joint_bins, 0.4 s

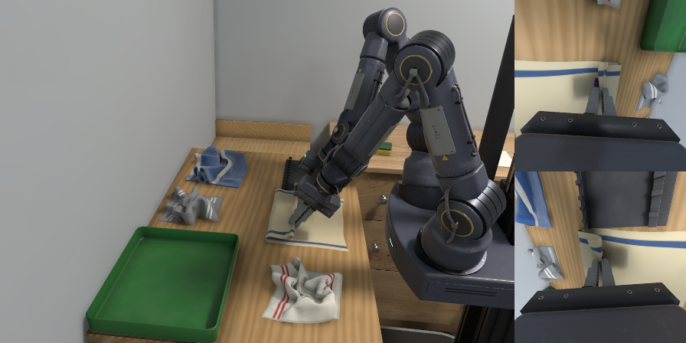R joints -22 33 6 129 -100 35 26, 431 -74 41, 55 0 -84, -84 0 -55, 6. L joints -37 33 -12 129 -100 25 29, 434 76 41, 55 0 -84, 84 -1 55, 6. Torso joints 485. Base. Camera 418 1105 706, 10 -88 -46, -99 -13 2

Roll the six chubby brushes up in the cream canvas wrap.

126 131 131 140 109 135 154 9 129 130 135 140 102 137 161 9 128 128 128 128
